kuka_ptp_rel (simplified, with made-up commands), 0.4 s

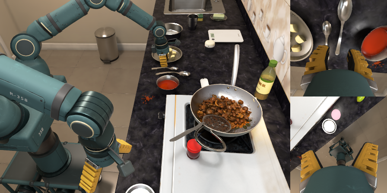R joints 5 24 -11 87 -17 66 22, 555 -366 329, 0 0 -100, -50 -87 0, 87. L joints 26 53 2 70 -24 42 -13, 648 432 91, 15 -1 -99, -3 -100 0, 45. Torso joints 165. Camera 709 -640 836, -13 72 -68, 99 12 -6

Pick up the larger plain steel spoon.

R: PTP_REL {A1 0.01, A2 0.05, A3 0.00, A4 -0.06, A5 0.01, A6 0.02, A7 -0.01}
L: PTP_REL {A1 2.85, A2 0.69, A3 1.59, A4 5.13, A5 -0.28, A6 -17.51, A7 -0.86}
L: GRIP(24.8)
